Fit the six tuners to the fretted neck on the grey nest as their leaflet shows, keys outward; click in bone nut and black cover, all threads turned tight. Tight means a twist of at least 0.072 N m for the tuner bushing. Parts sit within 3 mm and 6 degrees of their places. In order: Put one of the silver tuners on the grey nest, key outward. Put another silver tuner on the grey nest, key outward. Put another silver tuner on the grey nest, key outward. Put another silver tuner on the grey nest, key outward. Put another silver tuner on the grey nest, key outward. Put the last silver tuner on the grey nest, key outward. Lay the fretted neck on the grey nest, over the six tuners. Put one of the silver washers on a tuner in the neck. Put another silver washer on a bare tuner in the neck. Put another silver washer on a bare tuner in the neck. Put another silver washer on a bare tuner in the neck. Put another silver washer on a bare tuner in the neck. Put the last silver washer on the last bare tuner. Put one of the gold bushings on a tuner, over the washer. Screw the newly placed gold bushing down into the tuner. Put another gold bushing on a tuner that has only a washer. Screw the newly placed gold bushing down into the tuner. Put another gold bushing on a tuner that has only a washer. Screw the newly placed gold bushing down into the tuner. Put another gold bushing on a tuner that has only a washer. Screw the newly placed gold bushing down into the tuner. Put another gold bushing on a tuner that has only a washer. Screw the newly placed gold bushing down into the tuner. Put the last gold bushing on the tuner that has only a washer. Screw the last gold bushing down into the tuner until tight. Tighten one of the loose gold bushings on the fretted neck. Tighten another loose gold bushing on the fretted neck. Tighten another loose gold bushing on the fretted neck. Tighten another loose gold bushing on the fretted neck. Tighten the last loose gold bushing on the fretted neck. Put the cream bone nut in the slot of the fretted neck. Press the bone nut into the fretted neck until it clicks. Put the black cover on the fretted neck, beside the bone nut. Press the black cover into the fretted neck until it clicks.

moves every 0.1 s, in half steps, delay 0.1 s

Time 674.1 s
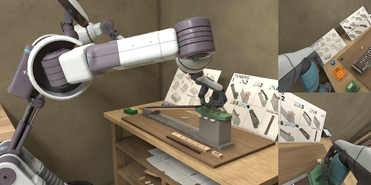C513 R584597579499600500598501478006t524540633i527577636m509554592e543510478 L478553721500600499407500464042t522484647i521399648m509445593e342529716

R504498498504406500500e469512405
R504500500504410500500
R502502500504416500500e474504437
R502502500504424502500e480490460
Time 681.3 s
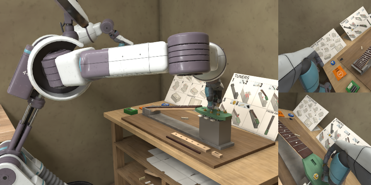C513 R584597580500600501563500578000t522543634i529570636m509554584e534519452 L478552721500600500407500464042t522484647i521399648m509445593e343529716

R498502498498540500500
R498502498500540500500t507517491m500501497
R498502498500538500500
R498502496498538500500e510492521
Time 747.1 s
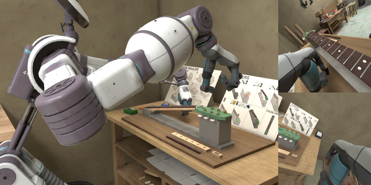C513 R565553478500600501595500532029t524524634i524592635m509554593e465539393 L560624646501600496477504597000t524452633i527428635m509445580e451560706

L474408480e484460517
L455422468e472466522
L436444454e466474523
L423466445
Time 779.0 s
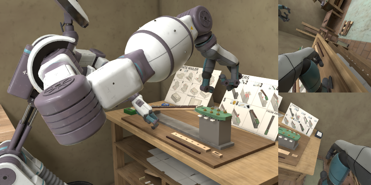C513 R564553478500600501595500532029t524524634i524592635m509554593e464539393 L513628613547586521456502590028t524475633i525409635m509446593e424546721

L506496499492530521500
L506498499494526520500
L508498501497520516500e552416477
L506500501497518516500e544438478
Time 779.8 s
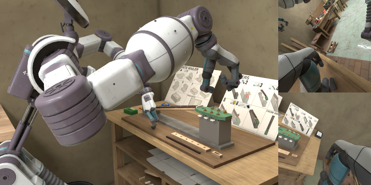C513 R564553477500600501595500532029t524524634i524592635m509554593e465539393 L514627612527596499491503600028t524475633i525409635m509446593e438521716

L508500499500536526500
L504508496502536526500
L506504499504530522500e557510473
L504504498505522516500
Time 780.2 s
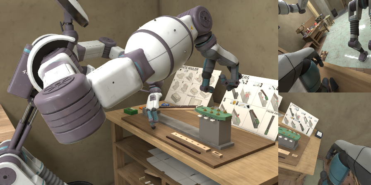C513 R564553478500600501595500532029t524524634i524592635m509554593e464538393 L514628612509599494517504599028t524475633i525409635m509446593e445530713

L502502500503514512500
L502500500501508506500
L500506502502504504500
hold
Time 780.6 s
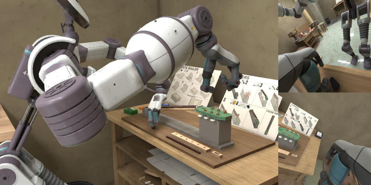C513 R565553478500600501595500532029t524524634i524592635m509554593e465539393 L514629612500600495528505596028t524475633i525409635m509446593e452531709

L500502500502500500500
hold
hold
hold
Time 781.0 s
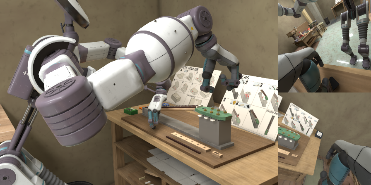C513 R565553478500600501595500532029t524524634i524592635m509554593e465539393 L514629612499600496529504596028t524475633i525409635m509446593e453531709

R500514526t500503500i500497500 L495478512500496500500t499503503i498497503
R499528552t500506500i501495500 L489456527500490500500t495506510i497494509e460474520
R497540576t500509500 L481444554500480500500t497508513i498495510e431466534
R496546590t500504499i501495500 L475444576500472500500t496504509e401468545
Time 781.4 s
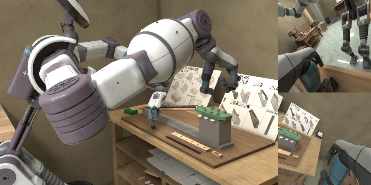C513 R565556483499600501595500532025t524526634i525589635m509554593e467537394 L513625614499600497525503597033t523478637i523405640m509446593e449529711

R493554598i500495500 L468444585500462500500t499502503i499497504e381474547
R495550598t500501500 L470440588500452500500t501501501e367474544
R495552596 L470442588500446500500t501501501e362476538
R495552596t500498500 L470442588500444500500t501501501e359480527
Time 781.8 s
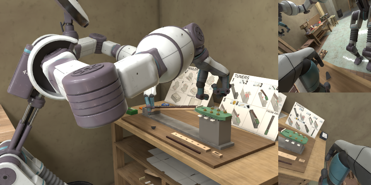C513 R564566503499600500595500532018t524531633i526583635m509554593e478532398 L508612631500600497498503600040t520483646i522400648m509446593e425522721

R491550596t500501499i500497499m500500498 L470438586500442500500
R485550595t500501500i500500501m499500500 L468442585500442502500
R481548597t500500501i500499500e575474553 L470440588502442502500
R477548596t500501500i500501500m500500501e579472561 L470442588502442500500
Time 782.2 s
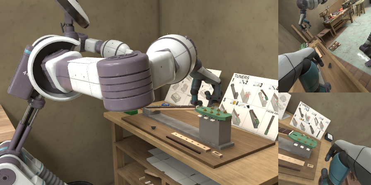C513 R562577523499600501595500532016t524532633i526582635m509554592e494527407 L501600650501600497456503590041t521484647i522399648m509446593e395521725

R471546594t500501500i500501500 L470442586502442500500
R463546593 L470442586500442500500
R459546593500502498500 L470440586500442502500
R456544590500504498500e581492586 L470440586502442502500
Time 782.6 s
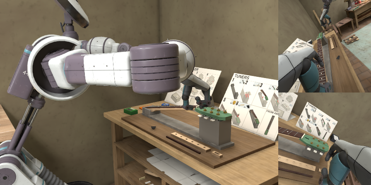C513 R556587544499600501595500532015t524533633i526583635m509554593e511522421 L495587669502600498423502563041t521484647i522399648m509446593e369526724

R452540590500508498500e580494596 L472440588502440502500
R448538588500512496500e580498612 L472442588502440500500
R444540587500516496500e579506622 L470442588502442500500
R444540587502518496500e574510633 L470440588502442502500
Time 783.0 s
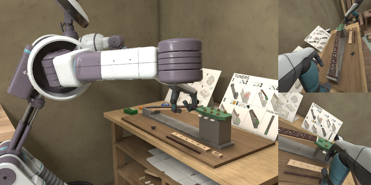C513 R546596563501600501596499527015t524533633i526583635m509554593e529522441 L489574687501600499403502524041t521484647i522399648m509446593e353534720

R446538587503520494500e569516647 L472440588502444502500e475504492
R444542587499520494500e562526658 L472444588502450502500e482500494
R446534589501518494500e547528665 L472440586502456502500e487490493
R444540587498518496500e535538662 L473446578502464502500
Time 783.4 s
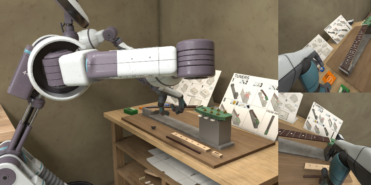C513 R535604582505600502599495512015t524533633i526583635m509554593e543525472 L483562706501600499401501484041t521484647i522399648m509446593e347537717

R444538587498520496500e523544661 L481460558502478502500
R444540589500518496500e511526664 L488470541502488500500
R444540589500514496500e499482669 L494486522502494502500
R446536585498512496500e487474662
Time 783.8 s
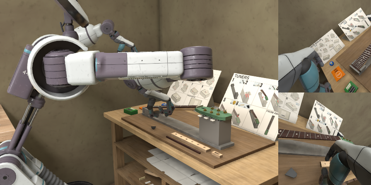C513 R523613600508600501600492498015t524533633i526583635m509554593e549533506 L478553719501600499406500465041t521484647i522399648m509446593e345537717

R453534576e480500631
R460536563e481524593 L500500498
R478538538502500500500e487530553
R495538516
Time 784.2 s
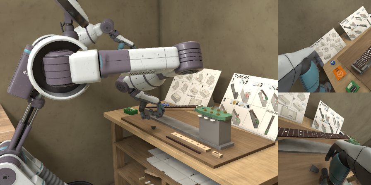C513 R513621617510600499599490493015t524533633i526583635m509554593e546532535 L478552720500600500407500464041t521484647i522399648m509446593e346536717

R502524502
R500508500500500500500
hold
hold
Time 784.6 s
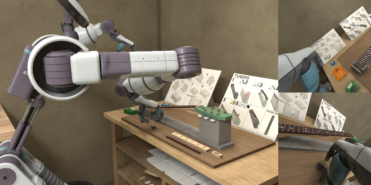C513 R512626619510600500599490492015t524533633i526583635m509554593e545536538 L478552720500600500407500464041t521484647i522399648m509446593e346536717

hold
hold
R502500498
hold
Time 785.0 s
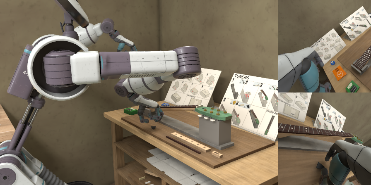C513 R512626619510600500599490492015t524533633i526583635m509554593e545536538 L478552720500600500407500464041t521484647i522399648m509446593e346536717

hold
hold
R506514503500502500500
R510528505500504500500
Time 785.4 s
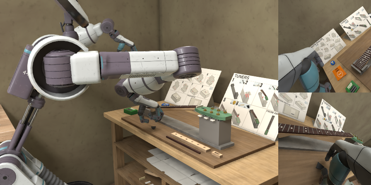C513 R512626619510600500599490492015t524533633i526583635m509554593e545536538 L478552720500600500407500464041t521484647i522399648m509446593e346536717

R510532505
R508524505e497510506
R502520500e497506506
R500516500
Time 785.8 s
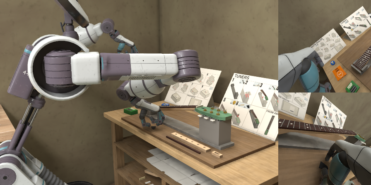C513 R514632620510600499599490491015t524533633i526583635m509554593e545540538 L478552720500600500407500464041t521484647i522399648m509446593e346536717

R500510500
hold
hold
Rt500503500i500497500
Rt500505500i501495500
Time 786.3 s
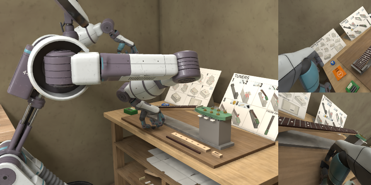C513 R514634620510600500599490491015t524533633i526583635m509554593e544541539 L478552720500600500407500464041t521484647i522399648m509446593e346536717

Ri501495500
Ri501495500
Ri500495500
Rt500501500i500495500
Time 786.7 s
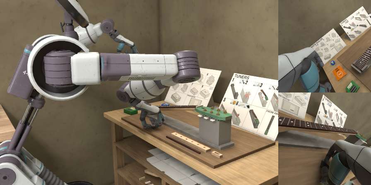C513 R514634620510600500599490491007t524538633i527576635m509554593e544541539 L478552720500600500407500464041t521484647i522399648m509446593e346536717

Rt500502500i501495500
Rt500500499i500499499
R500502500t500502498i500497498m500500497
Rt500503498m500499496
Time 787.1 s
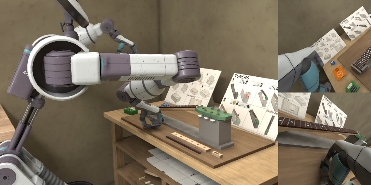C513 R514634620510600500599490491006t524538633i527574636m509554593e544540539 L478552720500600500407500464041t521484647i522399648m509446593e346536717

Rt500505498i501495498m500500496
Rm500500496
Rm500500496
Rm500500496
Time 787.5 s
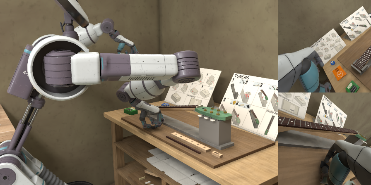C513 R514634620510600500599490491006t524538633i527574636m509554587e544541539 L478552720500600500407500464041t521484647i522399648m509446593e346536717

hold
R500498500m500500496
R500494500
R500492500m500500496
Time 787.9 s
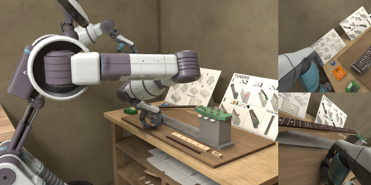C513 R514634620510600500599490491006t524538633i527574636m509554582e544541539 L478552720500600500407500464041t521484647i522399648m509446593e346536717

R500490500
R500492500m500501498
hold
hold
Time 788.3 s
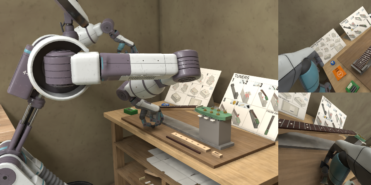C513 R514632620510600500599490491007t524538633i527574636m509555579e545540538 L478552720500600500407500464041t521484647i522399648m509446593e346536717

hold
R500486500
R500468500
R500452500e502464496
R502446498500498500500
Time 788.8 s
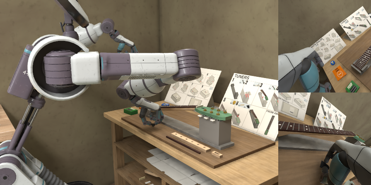C513 R514629620510600500599490491007t524538633i527574636m509555579e545538538 L478552720500600500407500464041t521484647i522399648m509446593e346536717

R511440493500496500500
R519440486500494500500
R532446479500492500500e509450451
R543454474500490500500
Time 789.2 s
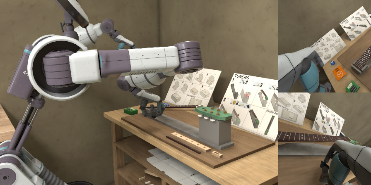C513 R516617619510599500599490493007t524538633i527574636m509555579e546529533 L478552720500600500407500464041t521484647i522399648m509446593e346536717

R549462468500488502500
R551468467500486502500
R553472465500486500500e504464416
R553470467500486500500
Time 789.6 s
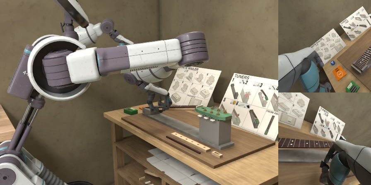C513 R526608612509600501600491502007t524538633i527574636m509555579e548521517 L478552720500600500407500464041t521484647i522399648m509446593e346536717

R553470467500486500500
R553472467500486500500
R553470467500486500500e494474417
R553468467500486500500e487472421
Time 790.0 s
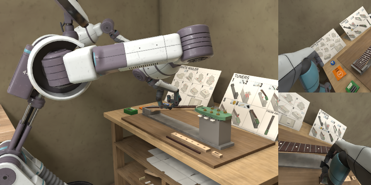C513 R537602605509600502599490513007t524538633i527574636m509555579e547515500 L478552720500600500407500464041t521484647i522399648m509446593e346536717

R553470465502486500500e483480420
R553470465502486500500e483486418 Le498498502
R553470465500486500500e481486424
R555468467502486498500
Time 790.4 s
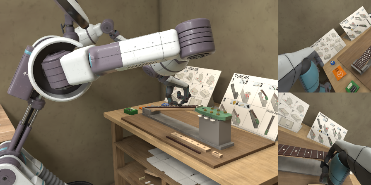C513 R548596598509600503597491523007t524538633i527574636m509555579e544510483 L478552720500600500407500464041t521484647i522399648m509446593e346537717

R553476465500486500500 L500506500500500500500
R555468467500486500500
R553468467502486500500e476494438
R551472467502486500500e475494442
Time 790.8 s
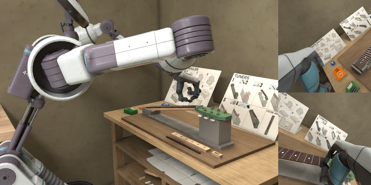C513 R560589591509600503594490533007t524538633i527574636m509555579e540508468 L478552720500600500407500464041t521484647i522399648m509446593e345537717

R549478468502486500500e477498448
R543494472500488500500e482504456
R534506479500492500500
R521528488500494500500
